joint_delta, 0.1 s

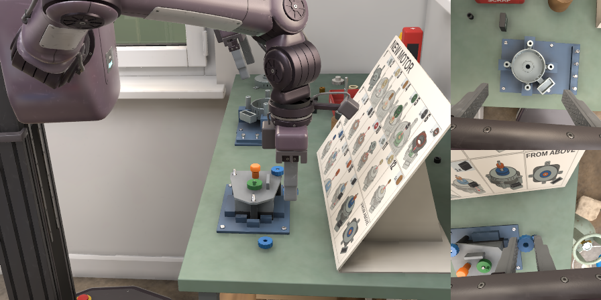R joints -35 128 29 102 -71 27 -46, 468 -367 104, 0 0 -100, -11 -99 0, 24. L joints 142 47 -125 131 -66 13 -19, 429 167 146, 29 -5 -95, -16 -99 0, 110. Torso joints 631. Base. Camera 363 -1192 571, 0 90 -43, 100 -2 -4

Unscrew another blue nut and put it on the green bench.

R450481507477521463690476 B500500500
